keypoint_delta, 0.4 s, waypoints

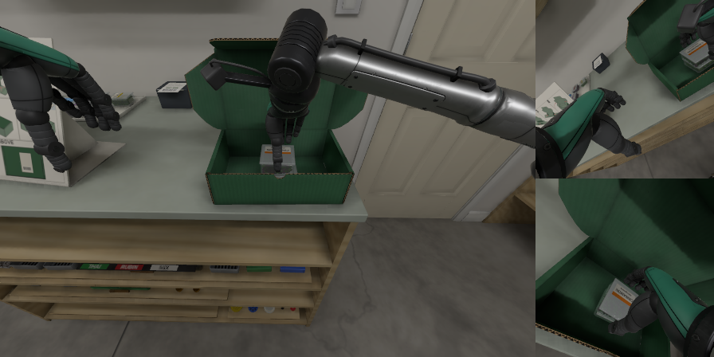R 20 234 364, 0 100 0, 1 0 100, 83, tips 15 -2 124, 21 96 125, 4 96 125, -13 96 122, -28 97 106. L -239 134 239, 0 100 0, 0 0 -100, 83, tips 15 2 125, 21 -96 126, 4 -96 125, -13 -96 121, -28 -97 106. Base. Head 0 24. Camera 1173, 0 65 76, 100 0 0

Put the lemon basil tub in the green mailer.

R532448461501499495501499504t500500500i500500500m500500500r500500500 L502500499500499505500499496t500500500i500501500m500501500r500500500l500500500 B500500500
